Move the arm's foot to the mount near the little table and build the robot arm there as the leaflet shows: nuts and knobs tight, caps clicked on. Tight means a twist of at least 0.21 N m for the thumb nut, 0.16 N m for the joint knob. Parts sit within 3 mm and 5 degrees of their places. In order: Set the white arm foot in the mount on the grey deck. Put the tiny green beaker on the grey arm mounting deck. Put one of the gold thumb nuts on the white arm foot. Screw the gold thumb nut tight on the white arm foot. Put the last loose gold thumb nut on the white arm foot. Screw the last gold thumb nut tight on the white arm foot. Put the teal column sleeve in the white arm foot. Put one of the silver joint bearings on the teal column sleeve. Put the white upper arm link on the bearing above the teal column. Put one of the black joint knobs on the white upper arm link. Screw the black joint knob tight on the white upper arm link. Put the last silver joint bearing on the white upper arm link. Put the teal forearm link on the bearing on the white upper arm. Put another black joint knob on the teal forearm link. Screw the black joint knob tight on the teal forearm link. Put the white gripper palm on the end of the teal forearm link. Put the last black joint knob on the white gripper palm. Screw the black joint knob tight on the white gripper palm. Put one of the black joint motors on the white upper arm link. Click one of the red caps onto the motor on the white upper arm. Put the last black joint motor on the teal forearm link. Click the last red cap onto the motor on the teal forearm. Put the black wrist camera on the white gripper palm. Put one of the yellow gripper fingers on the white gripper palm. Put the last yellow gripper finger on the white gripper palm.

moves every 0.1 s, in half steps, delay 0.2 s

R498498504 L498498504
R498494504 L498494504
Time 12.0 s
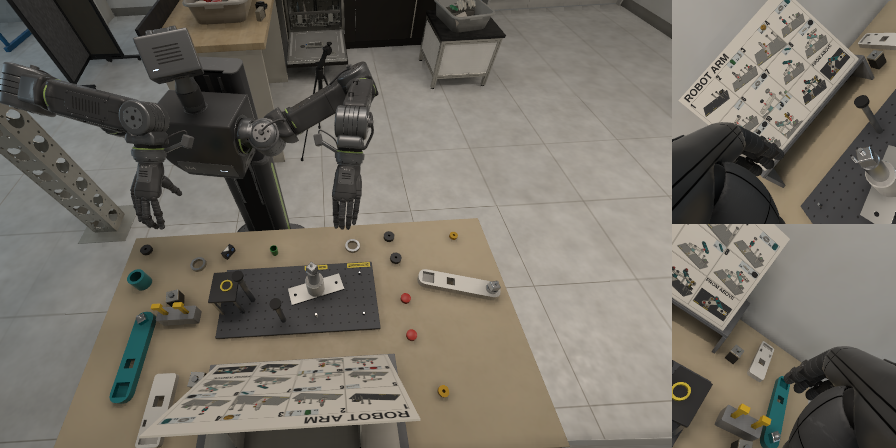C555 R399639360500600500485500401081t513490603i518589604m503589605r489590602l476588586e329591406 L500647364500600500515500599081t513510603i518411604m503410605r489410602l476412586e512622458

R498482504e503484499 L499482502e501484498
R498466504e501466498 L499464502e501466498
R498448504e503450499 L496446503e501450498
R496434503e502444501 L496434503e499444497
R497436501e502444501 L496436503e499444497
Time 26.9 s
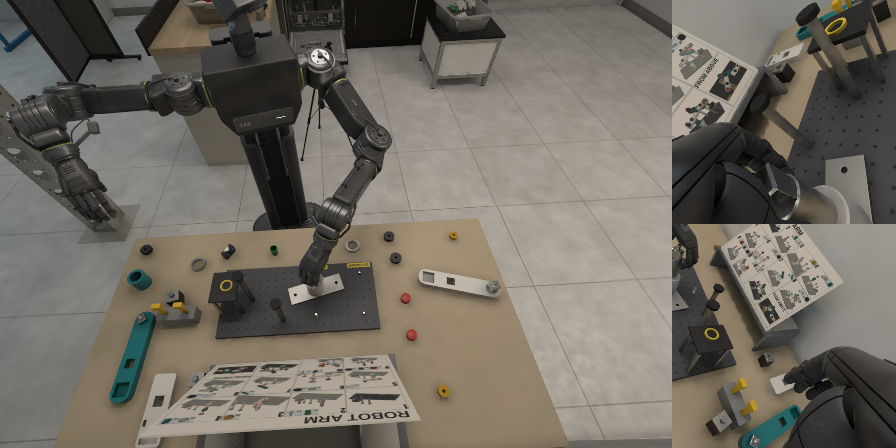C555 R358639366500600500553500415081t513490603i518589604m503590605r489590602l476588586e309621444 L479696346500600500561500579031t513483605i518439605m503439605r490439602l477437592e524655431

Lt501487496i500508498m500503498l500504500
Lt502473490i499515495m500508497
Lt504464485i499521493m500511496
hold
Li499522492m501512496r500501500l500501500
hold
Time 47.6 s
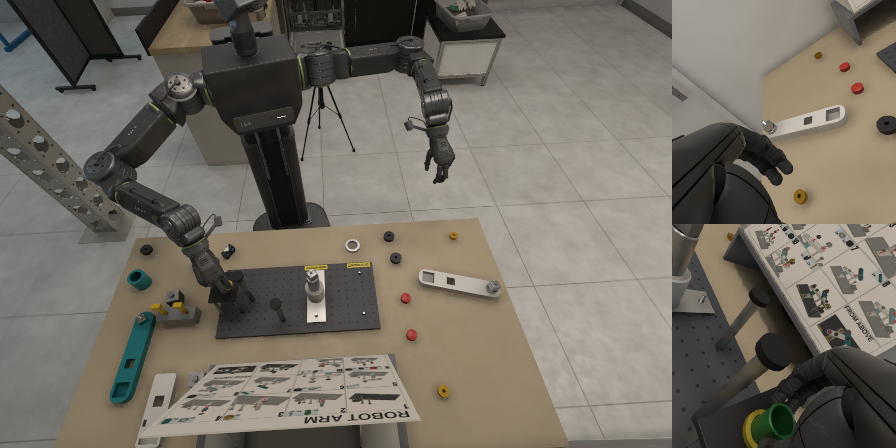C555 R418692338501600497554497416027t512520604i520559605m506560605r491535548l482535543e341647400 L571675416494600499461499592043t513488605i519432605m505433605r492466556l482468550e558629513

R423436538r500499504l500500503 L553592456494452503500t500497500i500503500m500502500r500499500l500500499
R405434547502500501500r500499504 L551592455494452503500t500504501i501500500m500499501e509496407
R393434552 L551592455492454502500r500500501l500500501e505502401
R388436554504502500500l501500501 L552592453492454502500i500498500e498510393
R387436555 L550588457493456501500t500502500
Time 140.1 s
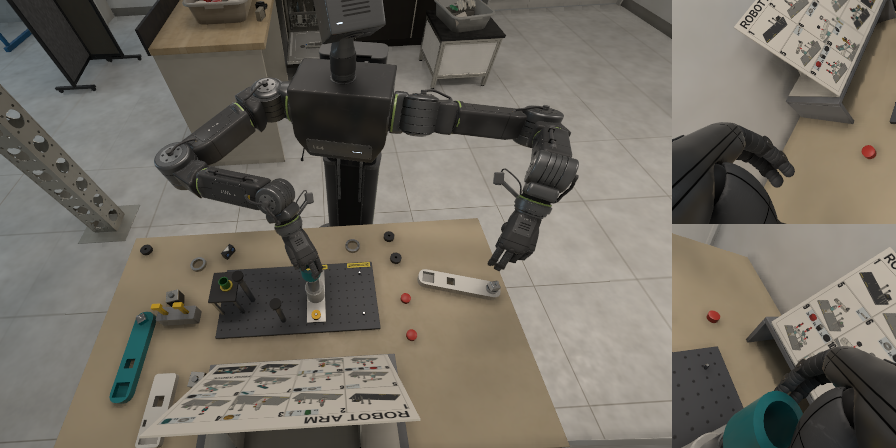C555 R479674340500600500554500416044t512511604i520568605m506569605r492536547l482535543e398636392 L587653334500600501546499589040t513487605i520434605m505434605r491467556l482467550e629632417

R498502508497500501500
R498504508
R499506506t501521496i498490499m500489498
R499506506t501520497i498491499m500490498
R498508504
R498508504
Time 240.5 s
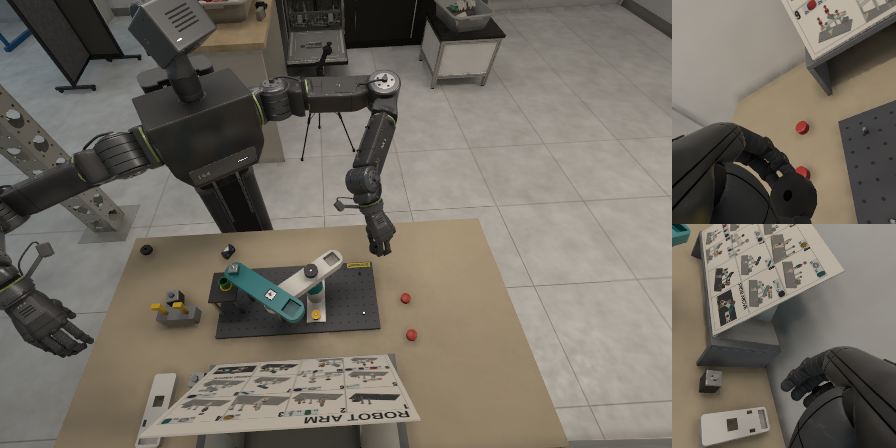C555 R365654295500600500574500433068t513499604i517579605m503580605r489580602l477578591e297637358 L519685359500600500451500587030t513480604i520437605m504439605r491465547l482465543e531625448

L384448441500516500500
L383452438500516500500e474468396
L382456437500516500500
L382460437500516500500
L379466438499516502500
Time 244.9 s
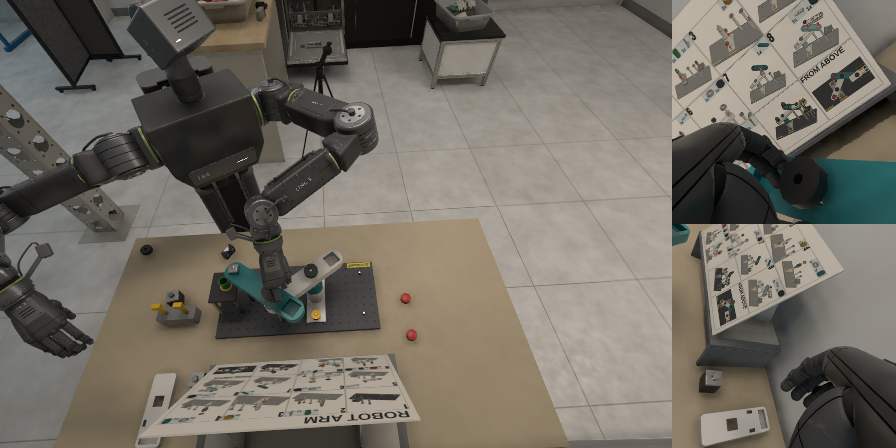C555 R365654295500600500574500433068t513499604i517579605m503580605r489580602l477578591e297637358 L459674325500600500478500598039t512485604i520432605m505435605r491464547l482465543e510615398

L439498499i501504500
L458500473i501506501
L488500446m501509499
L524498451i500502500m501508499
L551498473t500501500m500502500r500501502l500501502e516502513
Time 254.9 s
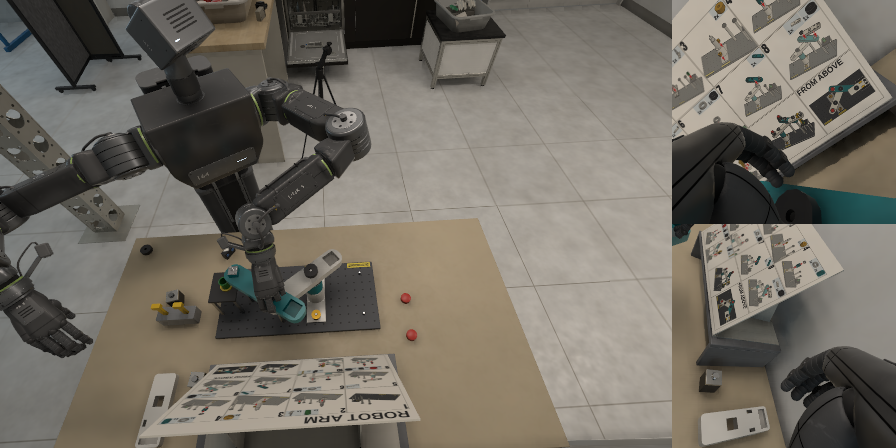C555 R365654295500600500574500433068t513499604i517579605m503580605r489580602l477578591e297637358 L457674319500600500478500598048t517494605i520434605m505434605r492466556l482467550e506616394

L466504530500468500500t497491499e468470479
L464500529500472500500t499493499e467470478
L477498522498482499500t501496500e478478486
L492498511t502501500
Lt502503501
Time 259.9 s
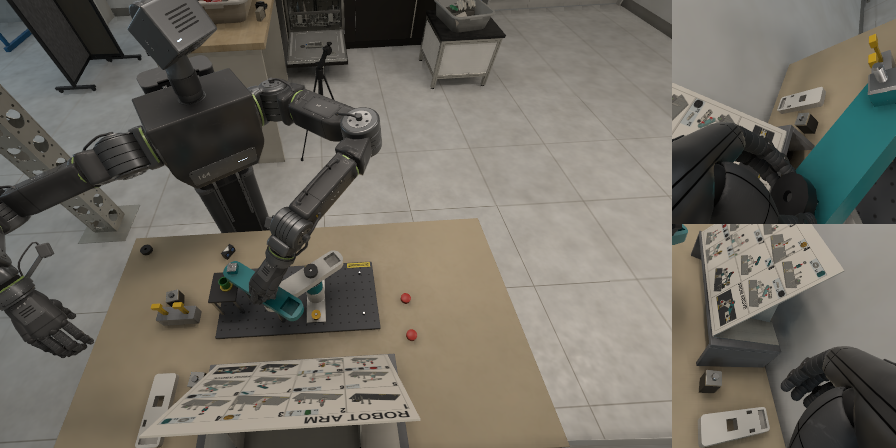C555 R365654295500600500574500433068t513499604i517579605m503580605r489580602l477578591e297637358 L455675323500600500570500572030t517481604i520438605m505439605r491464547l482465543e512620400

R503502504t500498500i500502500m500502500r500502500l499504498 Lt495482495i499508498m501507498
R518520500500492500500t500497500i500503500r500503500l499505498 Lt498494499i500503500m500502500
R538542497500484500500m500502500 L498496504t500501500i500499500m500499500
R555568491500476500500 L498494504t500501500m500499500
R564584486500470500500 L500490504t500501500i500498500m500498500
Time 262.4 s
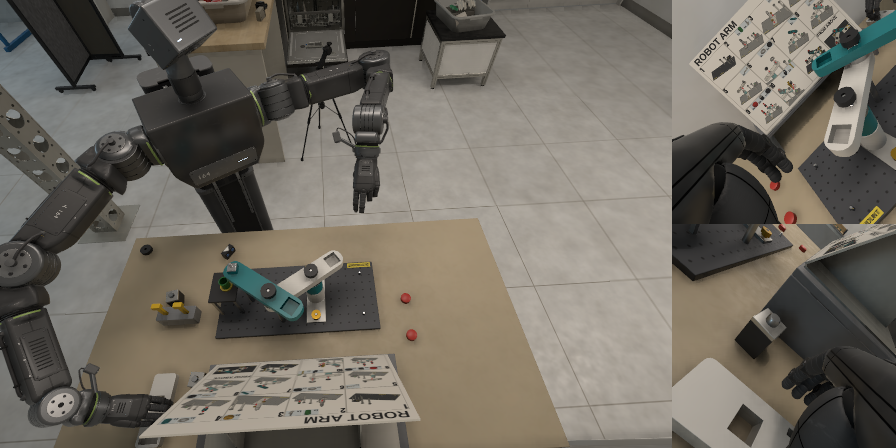C555 R380717267500600501600500503074t513496604i517582605m503582605r489583602l476583588e333640324 L514656380499600499505501600050t513492605i520429605m506429605r492466555l482468550e526621475

L600492596501464498500
L596494592503466499500
R499498502 L585494584503470499500e469530542
L572496570503474499500
L547496548
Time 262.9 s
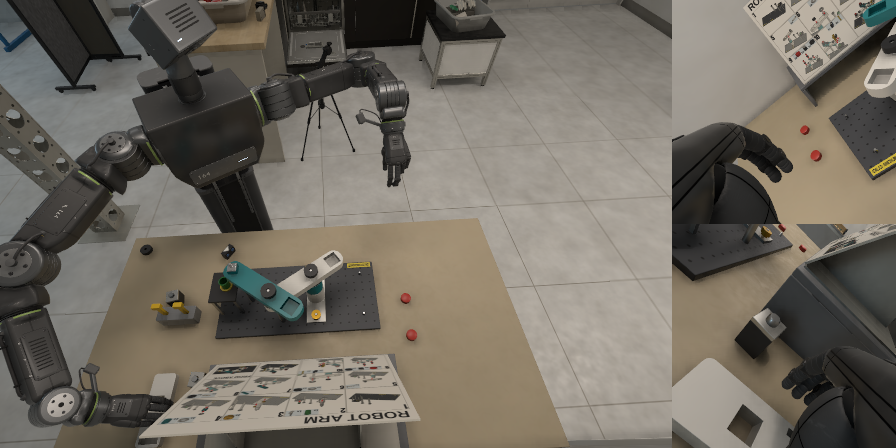C555 R380717267500600500600500503074t513496604i517582605m503582605r489583602l476583588e333640324 L535655400500600499480501598050t513492605i520429605m506429605r492466555l482468550e517630493

hold
hold
hold
L499500502
hold
hold
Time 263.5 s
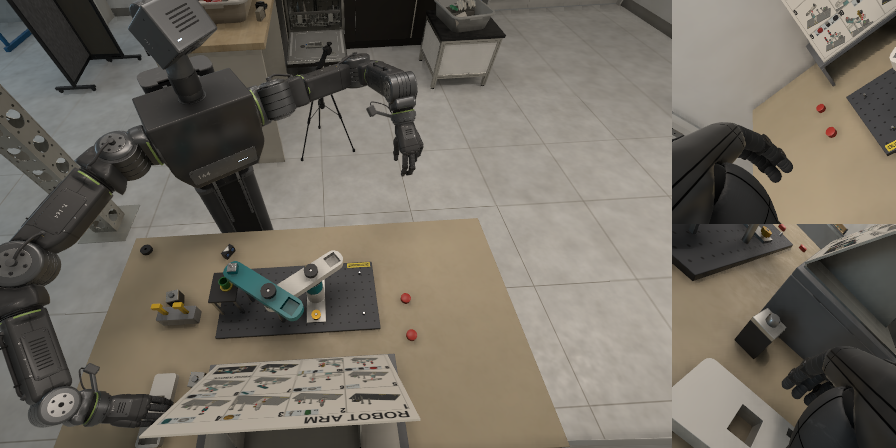C555 R380717267500600500600500503074t513496604i517582605m503582605r489583602l476583588e333640324 L542654408500600500471500596050t513492605i520429605m506429605r492466555l482468550e514633497

hold
L498500499
hold
hold
L499498502
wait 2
R499518502
R499536502498498499500e513530500
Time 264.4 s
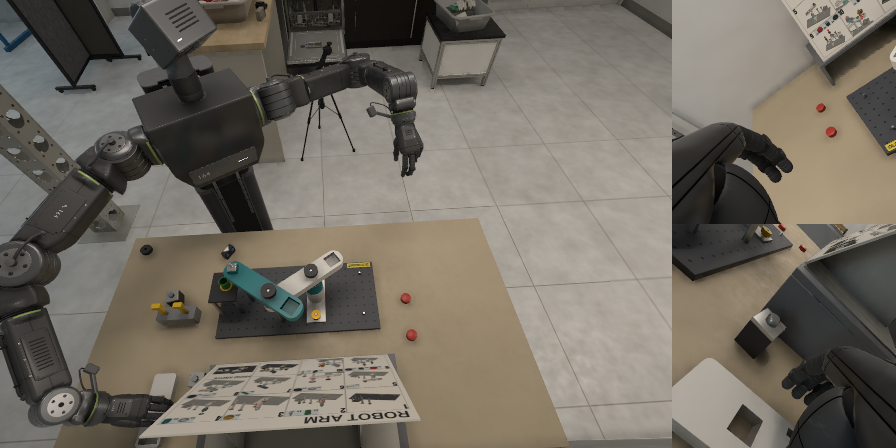C555 R380717267500600500600500503074t513496604i517582605m503582605r489583602l476583588e333640324 L542654407500600500471500596050t513492605i520429605m506429605r492466555l482468550e514633497

R499546502e517540502
R497542501e516538504
R497528501e512528504
R499514502
hold
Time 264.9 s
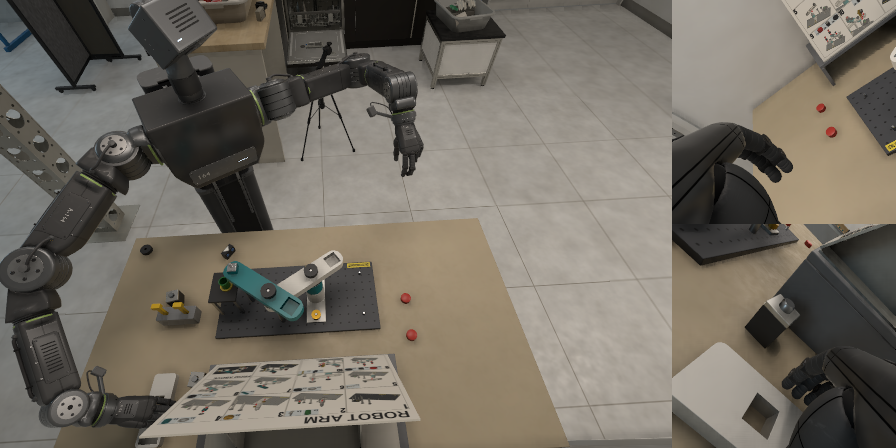C555 R380724266500600500600500504074t513496604i517582605m503582605r489583602l476583588e336645324 L542654407500600500471500596050t513492605i520429605m506429605r492466555l482468550e514633497

hold
hold
Rt500506500i500493500m500494500r500495500l501495502
Rt500512500i500488500m500489500r500490500l501490503
Rt500512500i500487500m500488500r500489500l500490503
Rt500504500i500497500m500499500l500494501
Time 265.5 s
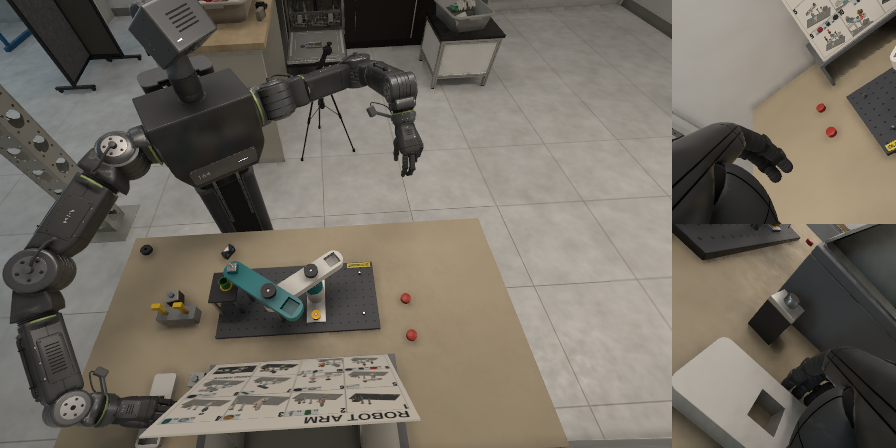C555 R380726267500600500600500504067t513499605i517578605m503579605r489580602l477580590e336647324 L542654407500600500471500596050t513492605i520429605m506429605r492466555l482468550e514633497

Rt501517499i500492500m500498499r500496500
Rt502535494i500483499m500493499r500496500
Rt503545487i500477497m500489498r500494499
Ri500476496
Rt503544484i500472494m500485497r501493499l500495500
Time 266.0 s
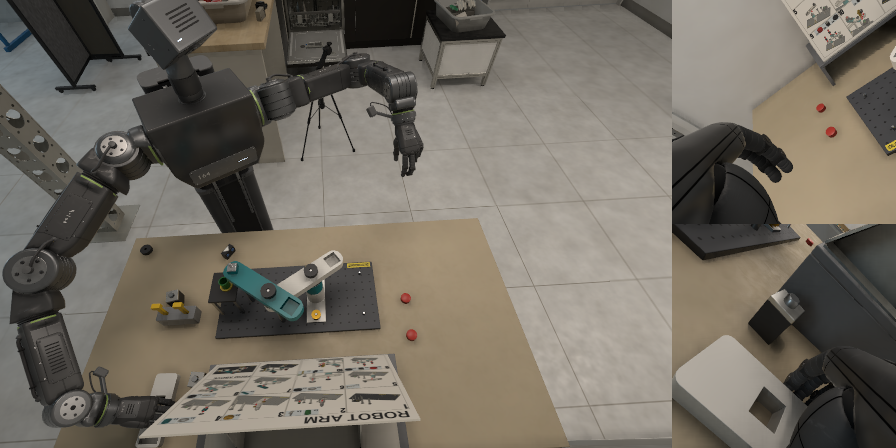C555 R380726267500600500600500504053t514508605i517573605m503573605r489572602l477572591e336647324 L542654407500600500471500596050t513492605i520429605m506429605r492466555l482468550e514633497

Rt502543485
Rt501539488i500476496m501486498
Rt500532493i500481498m501490499r500495500
Rt499524496i500486499m501493499r500497500
Rt498517498i500489500m500495500r500498500l500499500
R499496502t497511499i500493500m500496500r500498500
R499480502t497509499i500494500m500497500l500500501
R499456502t498516498i500490499m500495499
R497428501t501529495i500483498m500492499r501496500l500499500
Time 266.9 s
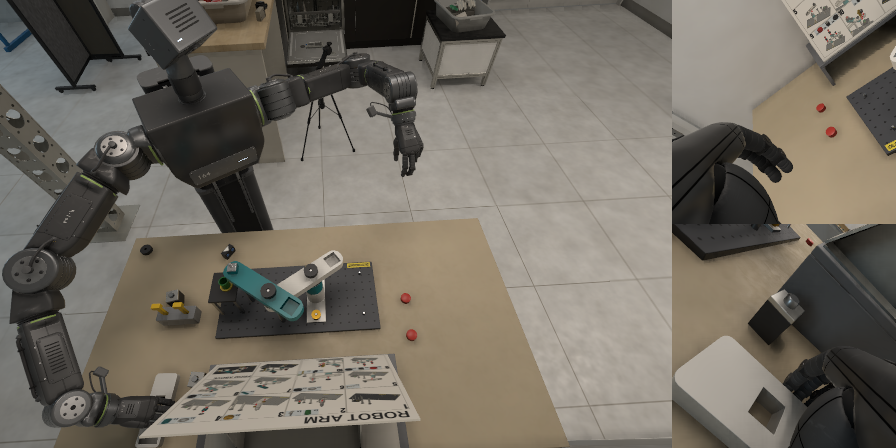C555 R380725267500600500600500504054t512506604i517572605m503572605r489572602l477569591e336646324 L542654407500600500471500596050t513492605i520429605m506429605r492466555l482468550e514633497

R499404502t504544487i500476496m500487498r501494500l500501500
R498384504t504547484i499474495m500486497r501493499l500501500
R499372502t504546485l500498500e466440509
R499364502t504542487i499475495l500498500
R499360502t503536491i500479497m501489498r500495500l500499500
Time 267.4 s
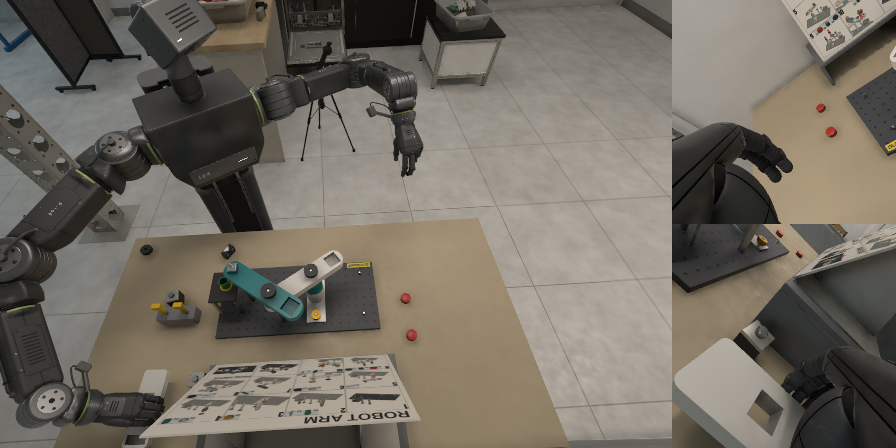C555 R380708267500600499600500503052t512507604i517571605m503572605r490571602l477570592e330639326 L542654407500600500471500596050t513492605i520429605m506429605r492466555l482468550e514633497

R499358502t502528495i501484498m501492499r499496500l500499500
R499358502t501520497i500488499m501494499r499498500l499500500
R499358502t500515499i500490500m500495500
R501358503t499512500i500492500m500496500r500499500
R505358503500502500500t500513499e504458500
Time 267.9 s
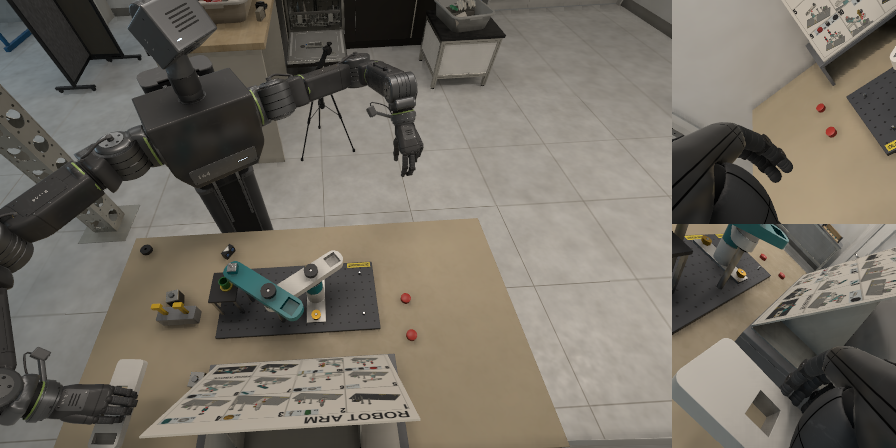C555 R380679266500600499600500503053t513506604i517572605m504572605r489571602l477567592e323628328 L542654407500600500471500596050t513492605i520429605m506429605r492466555l482468550e514633497

R512358507500504500500t501521498i500488499m500494499r500498500l501500500e513452493
R528362511502508501500t502534493i500481498m500491498r500497500l501499500
R544368515502510501500t504547484i500473495m500486497r500494500l500498500
R568384520500516500500t504547484e527448492
R589400525500520500500i499472494l500498500
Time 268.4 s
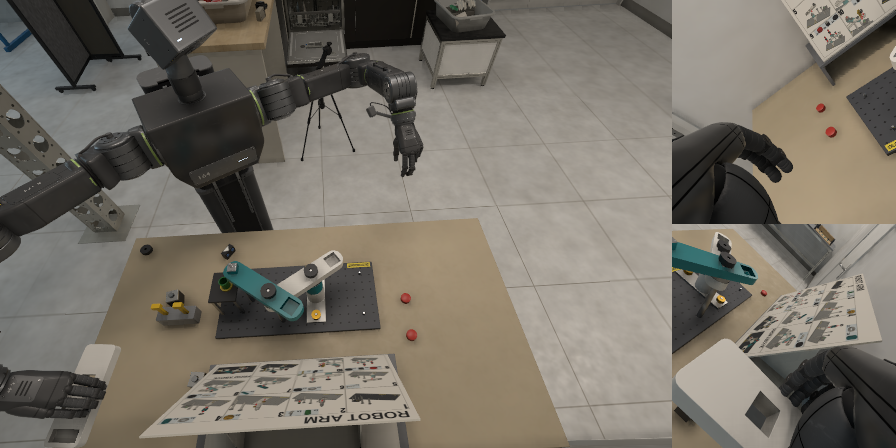C555 R383650267500600500600500500052t513507605i517571605m503571605r489570602l477567592e324620328 L542654407500600500471500596050t513492605i520429605m506429605r492466555l482468550e514633497

R607422529500524500500t503542487i499475496
R618444533500528500500t502535491i499479497m500488498
R628466536500530500500t501526495i500484498m501491498r501498500e548464487
R631482538499530497500t501519498i500488499m501493499r501499500l500501500
R631498538499530497500t500514499i500490500m500495499r501500500
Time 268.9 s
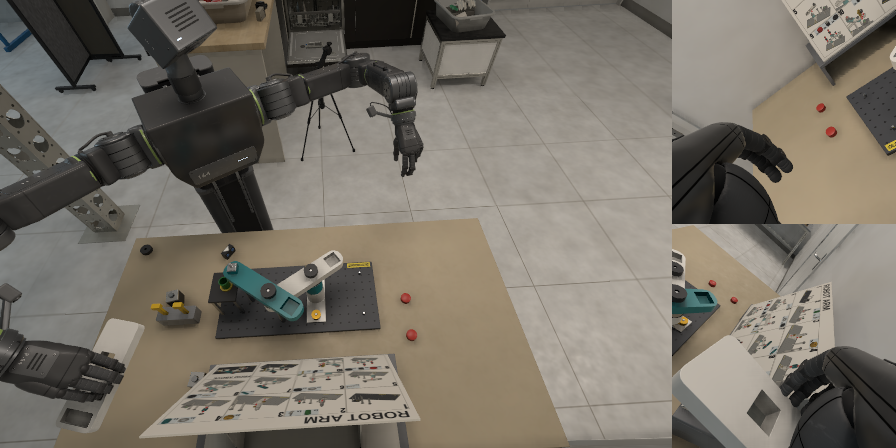C555 R404632273499600500599501484052t513508605i517572605m503572606r489568602l477565592e331610326 L542654407500600500471500596050t513492605i520429605m506429605r492466555l482468550e514633497

R631510538499530497500t500511499i500492500r500501500
R631522538499530497500t500513499i499491499
R631530535499530497500t501523497i499486498m500492498r500500501
R631538535499530497500t503538491i499478497m500488498r500498500l500499500
R628544536499530497500t504547484i500472495m500485497r500496500l500498500
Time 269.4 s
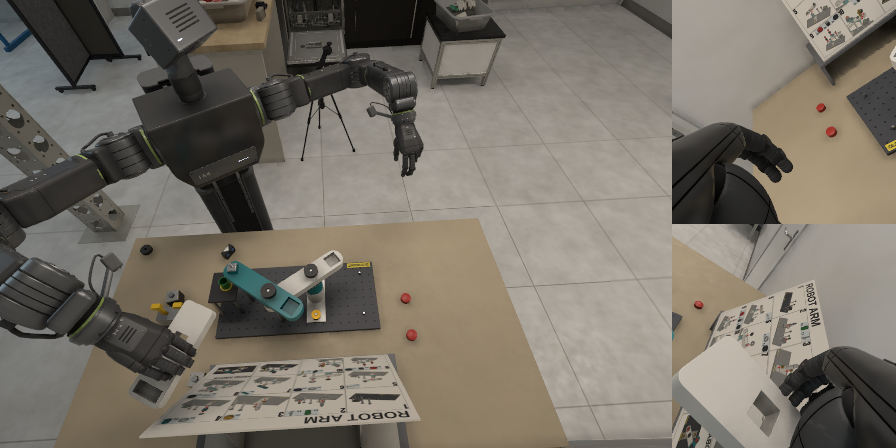C555 R432633280499600500593501462054t513506604i517572605m503572606r490568602l477566592e344604323 L542654407500600500471500596050t513492605i520429605m506429605r492466555l482468550e514633497

R626550535498530499500i500473495r500496499e606486493
R622554535498528499500t504544486l499500500e612488498
R615558534498528499500t503539489i500477496m501487497l500502500e612496503
R607560529499526497500t502532493i500481498m501489498r500498500e610504506
R591560526499522497500t500523497i500486499m501492499r500499500
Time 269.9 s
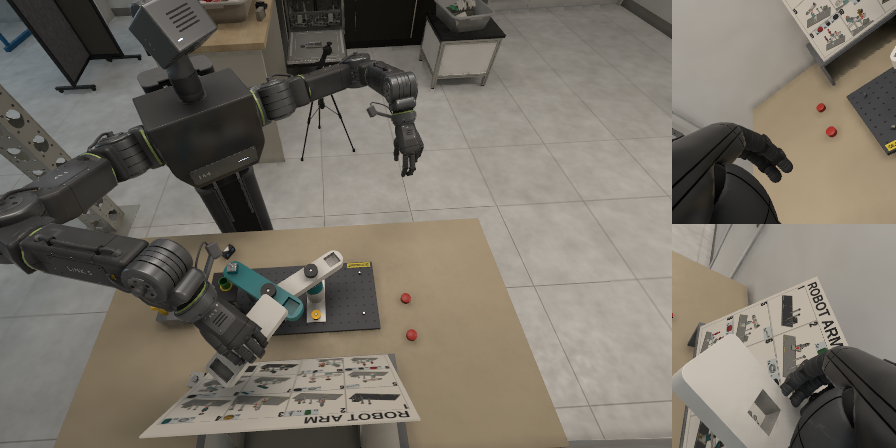C555 R459643288499600500582501443052t514508605i517572605m503572606r489568602l477564592e364601321 L542654408500600500471500596050t513492605i520429605m506429605r492466555l482468550e514633497

R571556520499516497500t499517498i500489499m500494499r500500501
R543540514498510499500t499513499i500491500m500495499
R519520508t499511499i500492500r500501500
Rt501517498i500488499m500493498r500500499
Rt502531494i499481498m500490498r500498500l500499500
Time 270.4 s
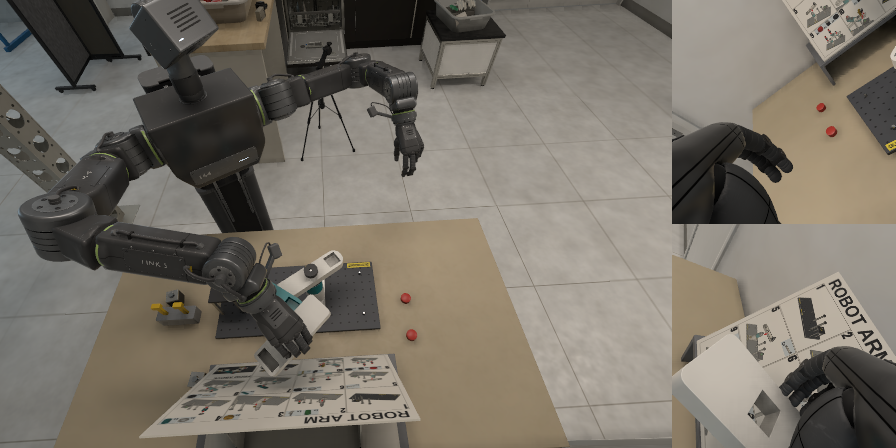C555 R475654292500600500574500433054t512506605i518572605m503572606r490568603l477566592e383603322 L543655408500600500471500596050t513492605i520429605m506429605r492466555l482468550e514633497

Rt504545486i499473495m500485497r500496500
Rt505547484i499472494l500498500
Rr500496499
R497498501t503542487i500474495m501486497
R496498500t501535491i501479497m501489498r501497500l500501500
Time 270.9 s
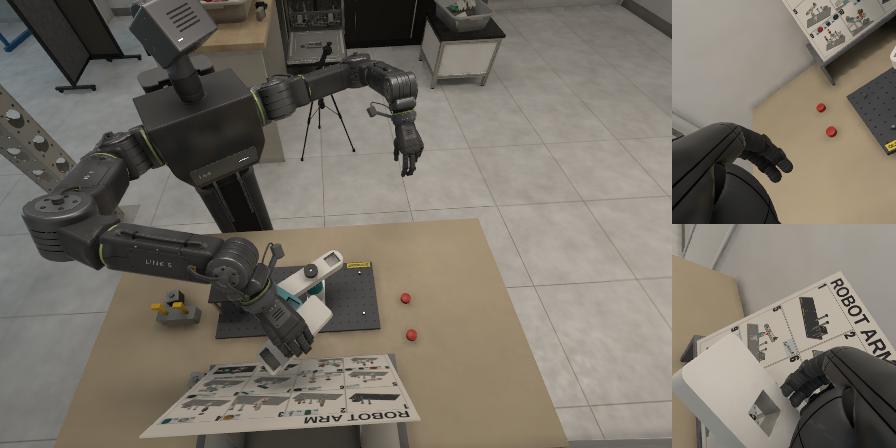C555 R476655292500600499574500433052t513508605i517572605m503572605r489567603l477565592e384603322 L543654408500600500471500596050t513492605i520429605m506429605r492466555l482468550e514633497

Rt500527495i501484499m501491499r501499500
Rt499520497i500488499m500493499
Rt499515498i500490499m500494499r499500500
Rt499511499i500492499m500495499r500501500
Rt500513499i500490499
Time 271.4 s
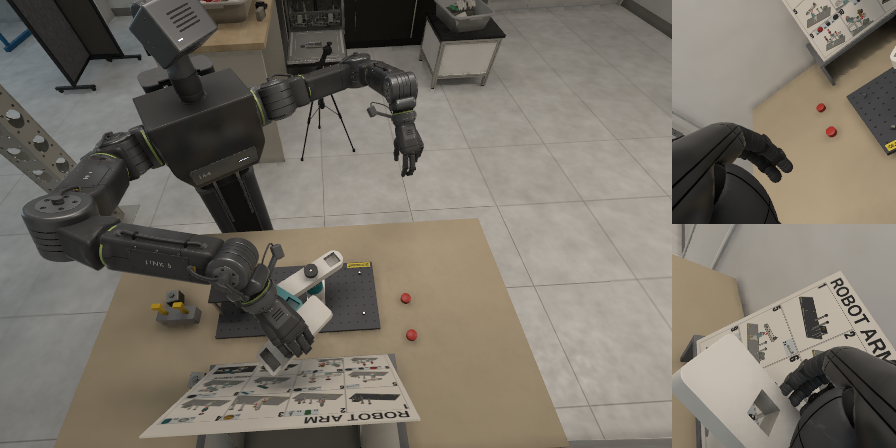C555 R476655292500600499574500433053t513507605i517572605m503572605r490568602l477565592e384603322 L542654408500600500471500596050t513492605i520429605m506429605r492466555l482468550e514633497

Rt501520498i499487499m500493499r500499500
Rt502532494i499482498m500490498r500498500 B499502497
Rt504543488i499476496m500487497r500497500l500499500 B496508489
Rr500497500 B491517478
Rt504541488 B486526467
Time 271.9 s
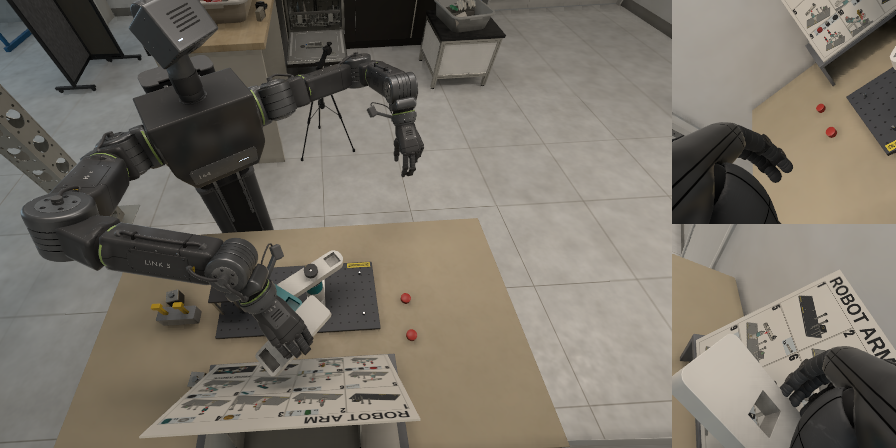C555 R475655292500600499573500432053t512507604i517572605m503572605r489568602l477565592e384603323 L543654407500600500472500596050t513492605i520429605m506429605r492466555l482468550e514633497

R501494507500500500500t503538490i500477497l499500500 B482534456
Rt502532493i500481498m501490498l499501500 B479542446
R501498503t500525496i500485499m501491499r500498500 B476548438
Rt500519497i500488499m501493499r500499500l500501500 B474553432
Rt499515499i500490500m500494500 B473557427
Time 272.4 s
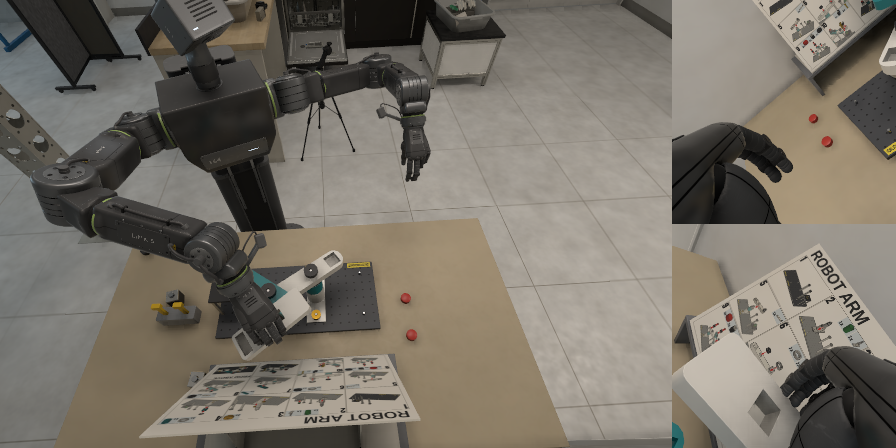C555 R461655299500600500562500421052t513507605i517572605m503572605r489567603l477565592e377603341 L547654402500600500487500599050t513492605i520429605m506429605r492466555l482468550e531633496

Rt499513499i500491500m500495499r500500499 B472560424
Rt500517498i500488499m500493499 B471561423
Rt501527495i500484498m500491498r500499500l500499500 B471560423
Rt503540490i500477497m500488498r501495500 B472558425
Rt504545486i500474495m500486497 B474555430
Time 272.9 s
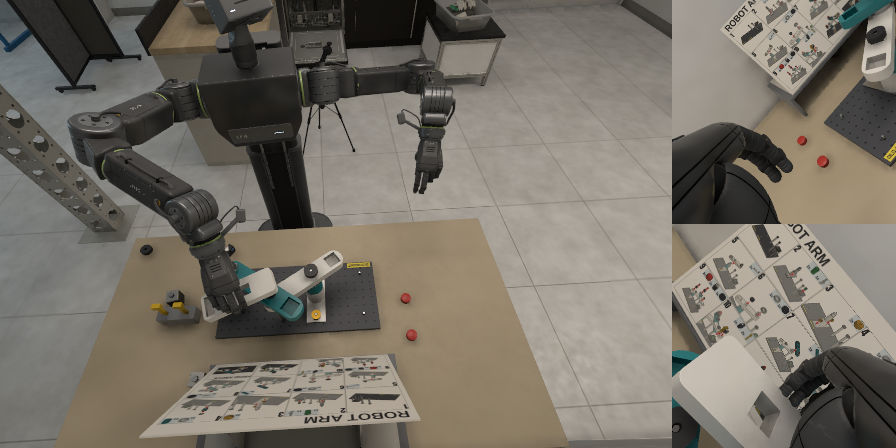C555 R440655318500600500534500406053t512506604i517572605m503572605r489568602l477565592e373603387 L553654389500600500518500598050t513492605i520429605m506429605r492466555l482468550e569633482

Rt504543486i500475495r500494499 B476550436
Rt503540489i500476496m500488498 B478544444
Rt502535492i499480497m501489498r500495499l500501500 B481537453
Rt501528495i500483498m501491499r500496499 B485528463
Rt500521497i500487499m501493499r500497499 B490520474
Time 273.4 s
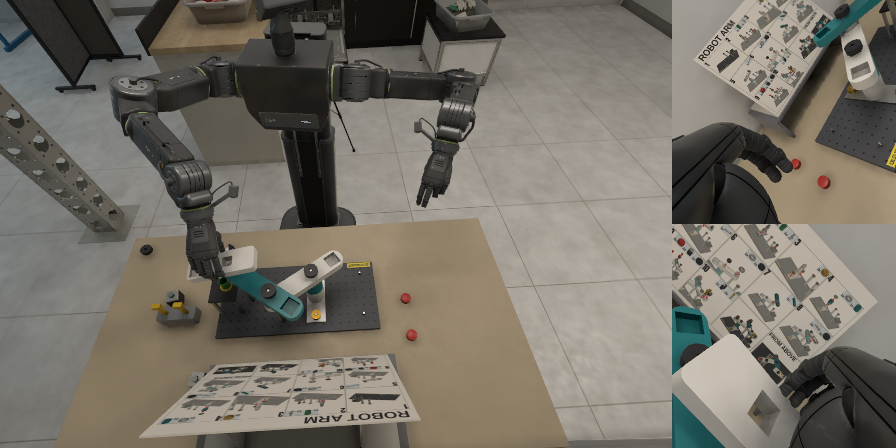C555 R429655334499600500513500401052t513507605i518572605m503572605r489567602l477565592e377603413 L555655380500600500539500592050t513492605i520429605m506429605r492466555l482468550e588633468

Rt500516498i500490499m500495499r500498500 B494511485
Rt500511500i500493500m500496500r500499500
Rt500514499i500491499
Rt501522497i500487499m500494499r500498500
Rt502535492i499480497m500490498r500496499l500499500
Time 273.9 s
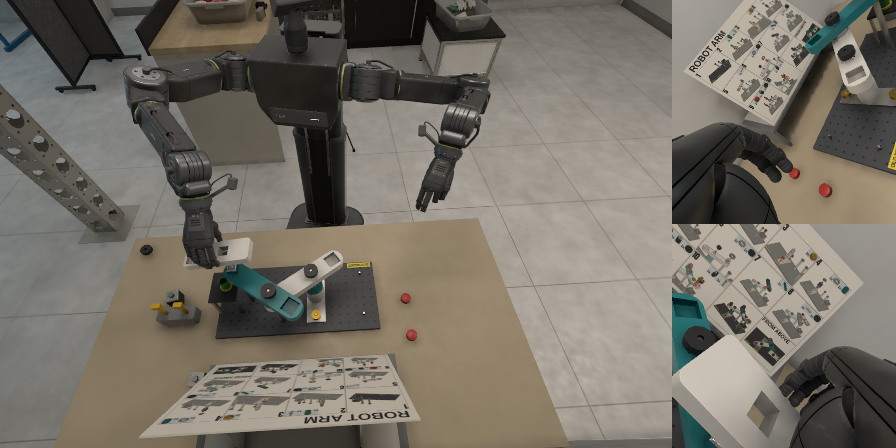C555 R426655339500600500507500400054t513505605i517572605m504572605r489567602l477566592e380604425 L554655376500600500545500589050t513492605i520429605m506429605r492466555l482468550e596633460

Rt504547484i499473495m500486497r500494499l500498500
hold
Rt503544486i500474495r501494499l500501500
Rt502539489i500477496m501488497r501495499
Rt500531493i500481497m501490498r501496499
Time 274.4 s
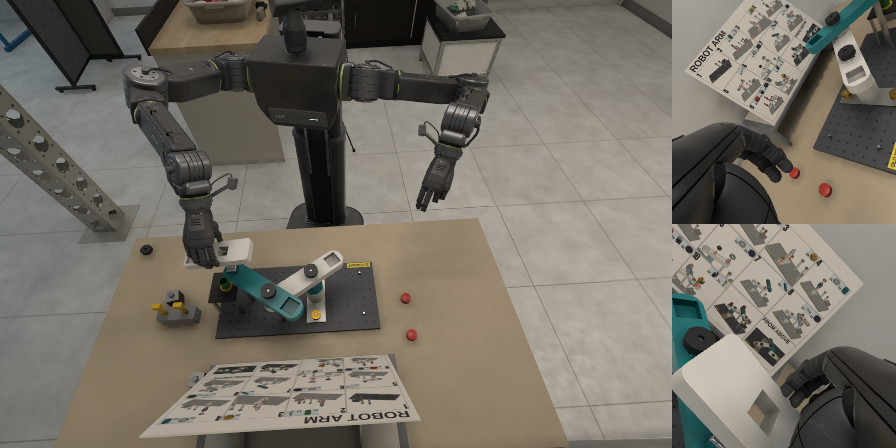C555 R426655339499600500507500400052t514508605i517572605m503571605r489567602l477564592e381603425 L554655377500600500545500589050t513492605i520429605m506429605r492466555l482468550e596633461

Rt499522497i500486499m500493499r501497500
Rt499516498i500490499m500494499r501498500
Rt499513499i500492500m500496500
Rt499511500i500493500r500499500
R498508504t499516499i500490500m500495500
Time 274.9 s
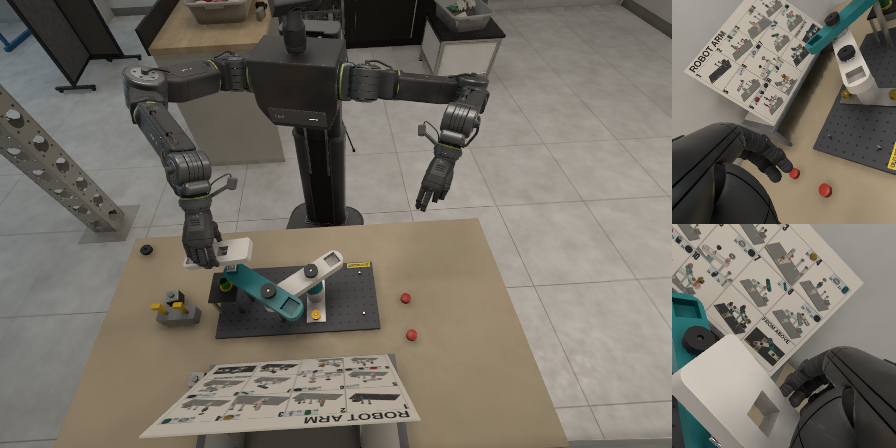C555 R426655339500600500507500400053t513506605i517572605m503572605r490567602l477566592e381603425 L554654377500600500545500589050t513492605i520429605m506429605r492466555l482468550e596633461

R496528503498502499500t501528496i500484499m500492499r500497500l500499500
R496546503498504499500t504543488i500477496m500488498r500495499
R497554501t505548483i500473494m501486497r500494499l500498500
R497552501l500499500
R498544504t504546484r500494499l500501500
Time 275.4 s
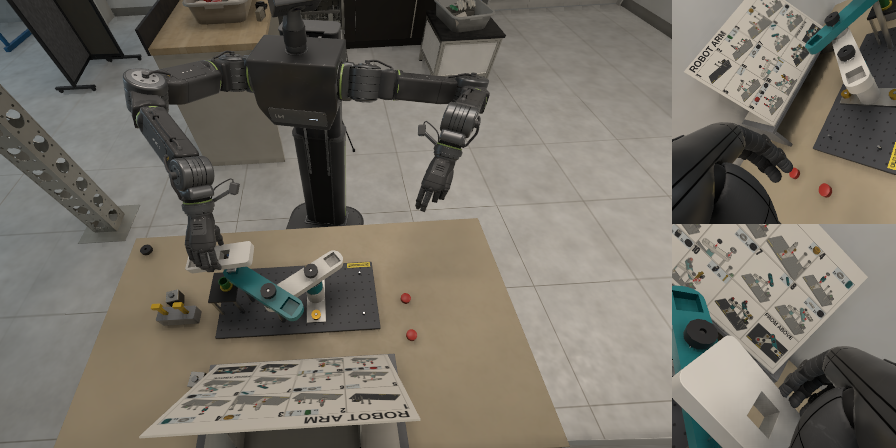C555 R426660339500600499505499400052t512507605i518571605m503571605r490567602l477565592e380605424 L554654377500600500545500589050t513492605i520429605m506429605r492466555l482468550e596633461

R498532504t504538489i498475496m500488498r500500501
R498518504t503529493i498479497m500490498r500503501
Rt502520497i498484499m500493499
Rt501513498i499488499m500495499
Rt501509500i499490500m500497500
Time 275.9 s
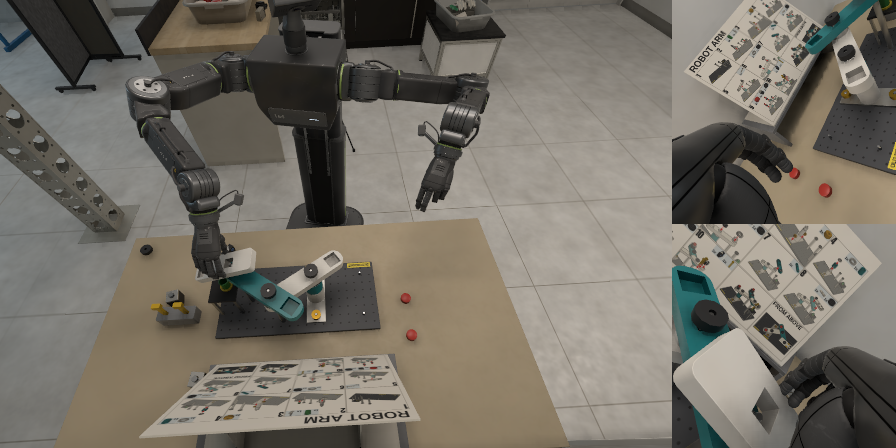C555 R426668339500600499505499400051t513509605i518574605m504571605r490563602l477565592e380609423 L554654376500600500545500589050t513492605i520429605m506429605r492466555l482468550e596633461

Rt501507500i499491500m500498500
Rt501511499i499488499m500497500
R500500504499500506500t502520497i499484498m500496499r500499500
R502498505497500514500t503534492i499477497m501492499r500498499l500499500
R502498505497498523500t504542487i499473495m501490498r500497499e527480492
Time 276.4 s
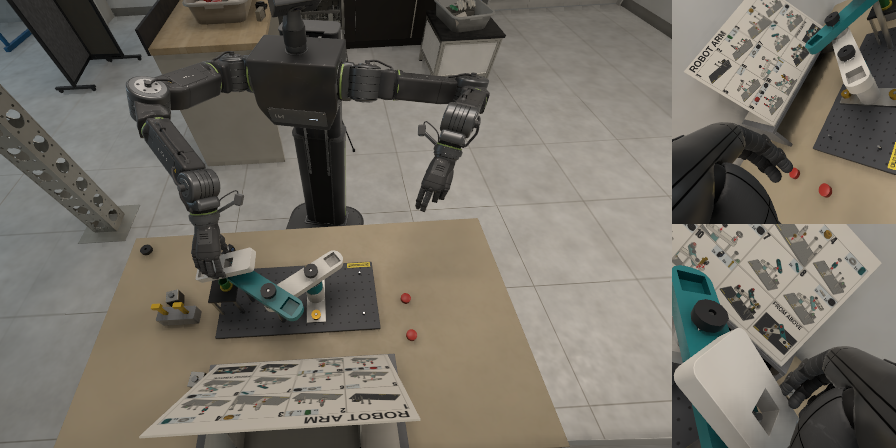C555 R426668339500600499505499400052t513507605i518573605m503570605r490564602l477565592e380609423 L554654376500600500545500589050t513492605i520429605m506429605r492466555l482468550e596633461

R503498506496498529500t503539489i499474496r500499500
R503498506494498533500t502535491i499477497r500498500l500499500
R503496506494498533500t502530494i499479498m500491499r500500501
R502496505493500530500t501523496i499483498m500492499r500501500
R502498505496500525500t501516498i499486499m500494499r500503500l500501500
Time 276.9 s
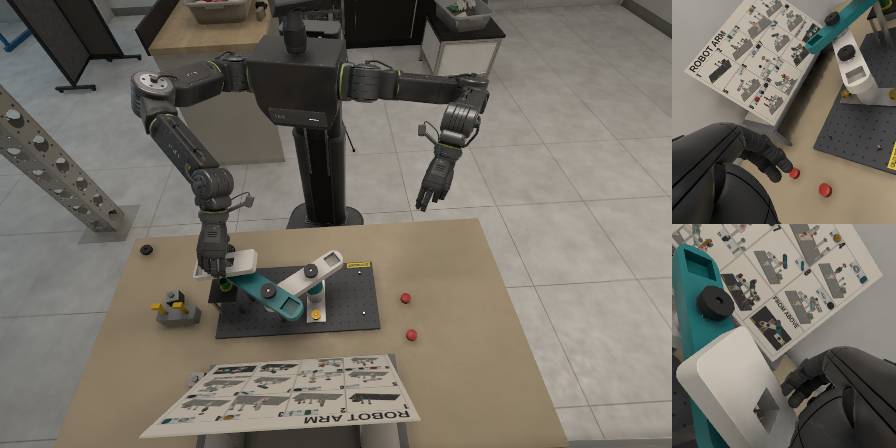C555 R426668340481598496506497400051t513509605i517573605m503571605r490561602l477564592e385606422 L554655376500600500545500589050t513492605i520429605m506429605r492466555l482468550e596633461

R502498505498500517500t500512499i500488499m501496499r500502500
Rt500510500i500490500m501497500
Rt500513499i500487499r500499500
R499498502499500502500t501521497i499484499m500496500r500498500
Rt502533493i499478497m500493499r500497499l500499500
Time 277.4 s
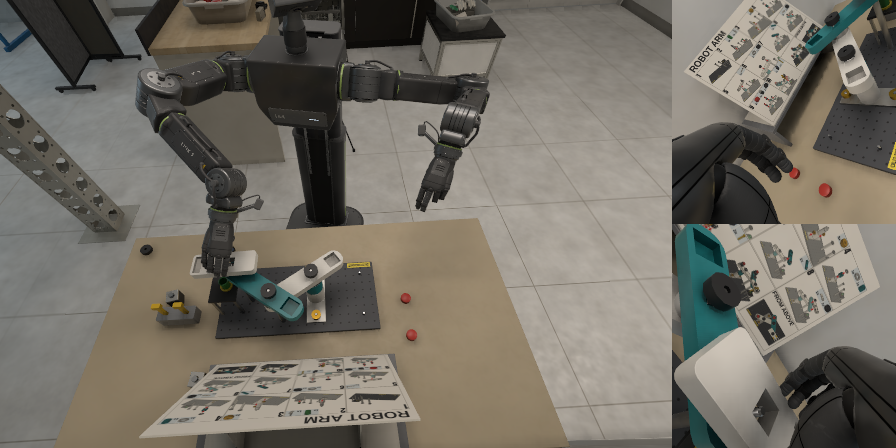C555 R426668340468594493507495400052t513507605i518573605m504570605r490564602l477565592e390604421 L554654376500600500545500589050t513492605i520429605m506429605r492466555l482468550e596633461

Rt503541488i499474496m500490498
R498496504499500502500t503539489r500501500
R498496504499500506500t502535491i500476496m500490498
R499496502499500511500t502530493i500479497m500491498e511508492
R499496502499500515500t501524495i500482498m500492498r500499500
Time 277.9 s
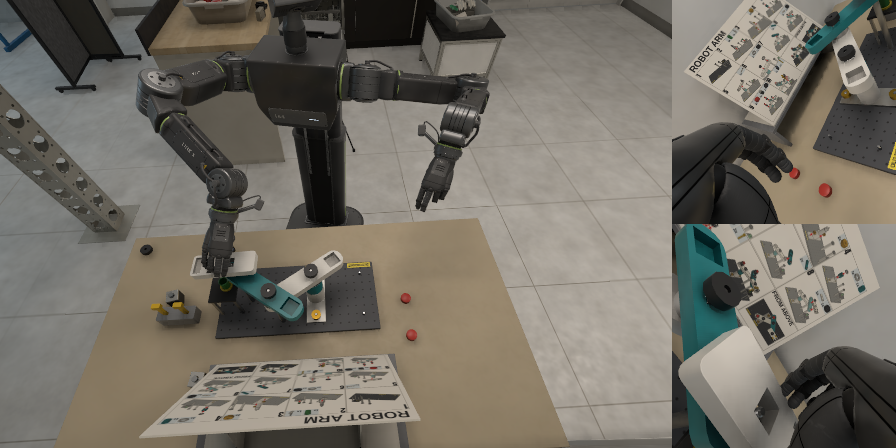C555 R426668340467594493507495400050t513509605i517573605m503570605r490562602l477564592e390604420 L554654376500600500545500589050t513492605i520429605m506429605r492466555l482468550e596633461

R499498502500500513500t500517498i499486499m500495499r500499500l499501500
R501498503t500513499i499489499m500496499r500501500e508510493
Rt500510499i499490499m500497499
Ri500490500
Rt501517498i500487499r500499500
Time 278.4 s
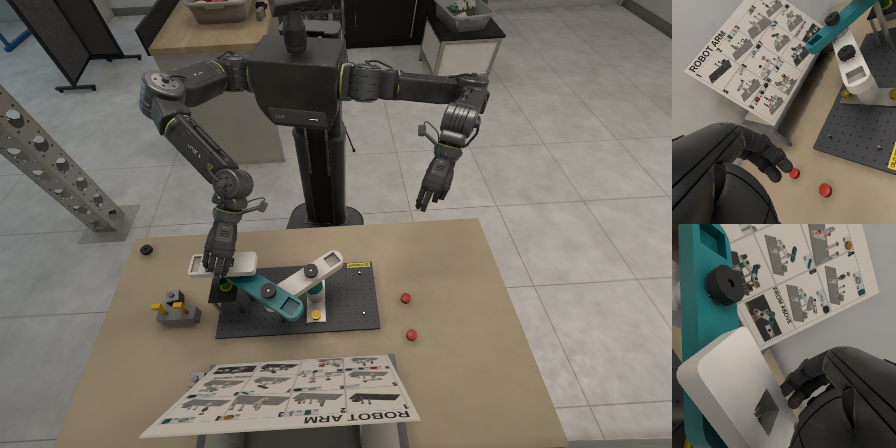C555 R426667340459591492508495400052t513507605i517573605m503570605r490562602l477565592e392604419 L554655376500600500545500589050t513492605i520429605m506429605r492466555l482468550e596633461

Rt501525496i500483498m500495499r500498500l500499500
Rt502536492i499477497m500492499r500497500
Rr500499500
R496498503502500496500t503533493i499478497r500502500
R496502503t502529494i500479498
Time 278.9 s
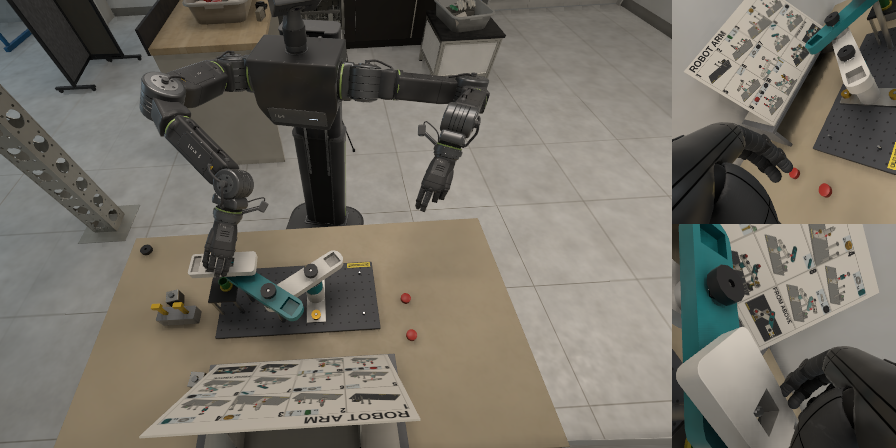C555 R426667340459591493507495400051t513508604i517573605m503570605r490561602l477564592e392605419 L554655376500600500545500589050t513492605i520429605m506429605r492466555l482468550e596633461

R496506503t502526495i500482498m501492498
R498510504t502523496i500483499m501493499r500499500l500501500
R499510502t501521497i500484499r500498500
R502510501498498499500t501520497i499485499m500494499
R502510501t501519497i499483498r500501500e501518494
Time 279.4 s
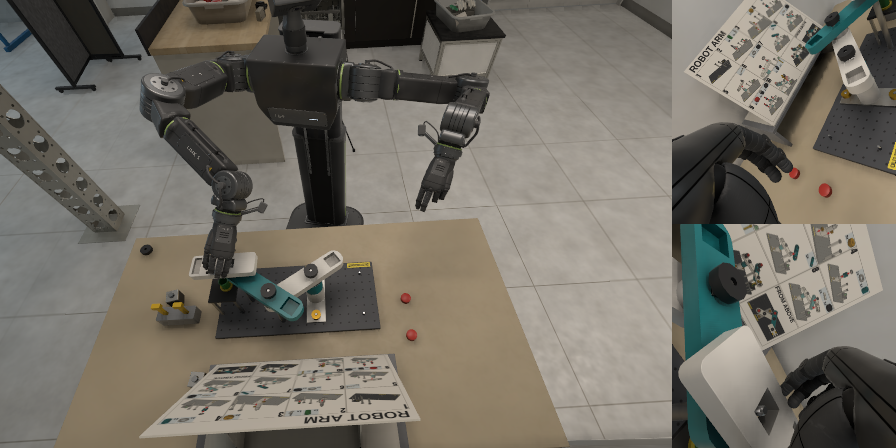C555 R426669340460592493507496400051t513508605i517573605m504570605r490563602l477565592e391606419 L554654376500600500545500589050t513492605i520429605m506429605r492466555l482468550e596633461

R502512501l500499500e498522495
R500512500t501521497i500482498e497528494
R501510498t501524496i500482498r500499500
R500510500
R502506501
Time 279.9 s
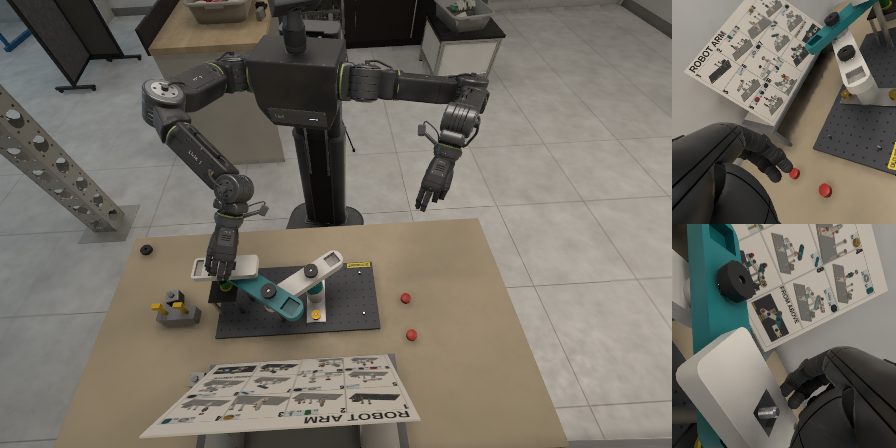C555 R426672339461592493508495400051t513507604i517572605m503570605r490563602l477564592e391609418 L554654377500600500545500589050t513492605i520429605m506429605r492466555l482468550e596633461

R501504503t502524496r500501500l500501500
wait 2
Rt502513499i500491500m500497500
R499498502t500501500i500499500m500499500r500499500l500499500
R499496502t500499500i500501500m500501500r500501500l500501500
R499492502t500499500i500501500m500502500
R498478504t500499500i500502500m500503500r500503500l500503500
